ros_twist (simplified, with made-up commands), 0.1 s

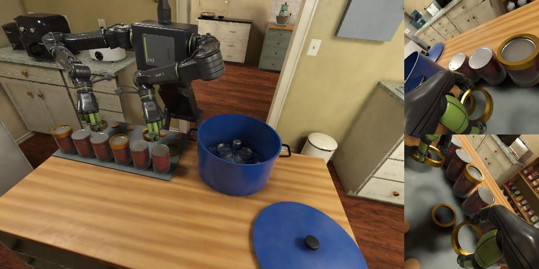R 438 -143 88, -1 0 -100, 73 68 0, 65, tips 16 9 125, 23 88 126, 6 88 125, -10 40 61, -21 39 55. L 416 106 88, 1 2 -100, -73 -68 -2, 64, tips 15 -6 125, 24 -86 125, 6 -85 125, -10 -40 62, -21 -39 57. Base. Camera 995 482 596, -77 -21 -60, -30 95 5

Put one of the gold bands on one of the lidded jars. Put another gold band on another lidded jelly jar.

right_twist: {linear: {x: 0.100, y: 0.007, z: 0.145}, angular: {x: 0.00, y: 0.00, z: 0.00}}
right_gripper: {position: 0.050}
right_thumb: {thumb_x: 0.000, thumb_y: 0.000, thumb_z: 0.000}
right_index: {index_x: 0.000, index_y: 0.000, index_z: 0.000}
right_middle: {middle_x: 0.000, middle_y: 0.000, middle_z: 0.000}
right_ring: {ring_x: 0.000, ring_y: -0.001, ring_z: -0.010}
right_little: {little_x: -0.007, little_y: 0.000, little_z: -0.010}
left_twist: {linear: {x: 0.094, y: 0.007, z: 0.146}, angular: {x: -0.02, y: 0.04, z: 0.00}}
left_gripper: {position: 0.050}
left_thumb: {thumb_x: 0.000, thumb_y: 0.000, thumb_z: 0.000}
left_index: {index_x: 0.000, index_y: 0.000, index_z: 0.000}
left_middle: {middle_x: 0.000, middle_y: 0.000, middle_z: 0.000}
left_ring: {ring_x: 0.001, ring_y: 0.002, ring_z: -0.017}
left_little: {little_x: 0.000, little_y: 0.000, little_z: 0.000}
cmd_vel: {linear: {x: 0.000, y: 0.000}, angular: {z: 0.00}}
